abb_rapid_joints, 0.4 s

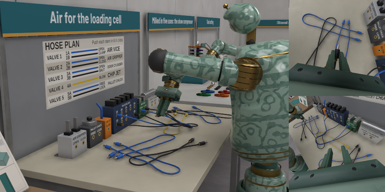R joints 123 101 -100 103 -77 86 -79, 433 -442 267, 44 63 -64, 81 -58 0, 28. L joints 110 14 -107 108 138 -137 35, 448 126 148, 17 55 -82, 95 -30 -1, 14. Torso joints 273. Base. Camera -88 1547 532, 39 -90 -20, -92 -40 0
T_ROB_R: MoveAbsJ [123.2,100.6,-99.8,102.6,-76.5,85.7,-78.7], vmax, fine, tool0;
T_ROB_R: g_MoveTo 28.3;
T_ROB_L: MoveAbsJ [110.3,14.1,-106.6,107.5,137.7,-137.0,35.1], vmax, fine, tool0;
T_ROB_L: g_MoveTo 14.2;
Set_torso [272.9];
Set_base [0.0,0.0,0.0];

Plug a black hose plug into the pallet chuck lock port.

T_ROB_L: MoveAbsJ [103.2,23.0,-98.9,109.9,121.5,-140.1,12.4], vmax, fine, tool0;
T_ROB_L: g_MoveTo 7.2;
Set_base [0.2,0.0,0.0];
